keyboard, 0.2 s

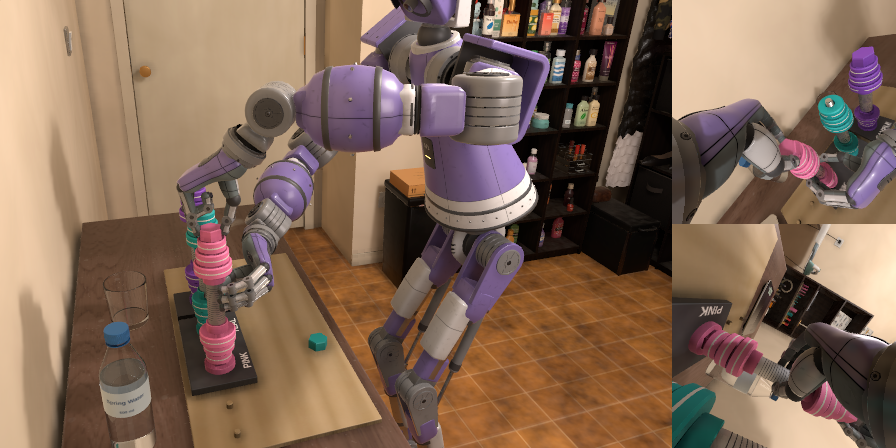R -178 519 818, -69 15 -70, 71 0 -70, 24, tips 15 26 124, 21 65 125, 4 66 125, -13 66 122. L -185 390 812, 0 100 0, 100 0 -6, 14, tips 21 -27 124, 15 -66 126, 7 -46 63, -10 -43 55. Base. Camera 677, 1 42 91, 100 -3 0

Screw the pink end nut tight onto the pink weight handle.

R> x15 L> a1 e2 x14
